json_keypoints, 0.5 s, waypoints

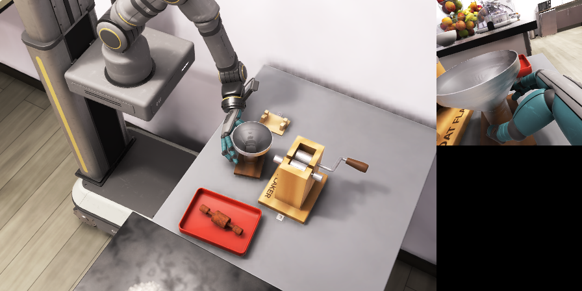R 484 -112 819, 81 -33 -47, -38 -92 0, 60, tips 13 8 104, 18 86 105, 3 75 105. Camera 755 -797 1852, -27 52 -81, 90 44 -1
{"arm": {"points": [386.6, -71.5, 875.7, 499.6, -74.8, 819.0, 469.3, -148.5, 818.9], "thumb": [12.9, 8.1, 104.2], "index": [17.9, 85.6, 105.4], "middle": [3.4, 75.3, 104.9]}}

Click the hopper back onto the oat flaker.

{"arm": {"points": [393.6, -74.3, 874.0, 504.9, -81.9, 817.9, 478.6, -146.5, 817.7], "thumb": [12.9, 14.2, 104.2], "index": [18.2, 87.4, 105.0], "middle": [3.4, 66.0, 105.0]}}
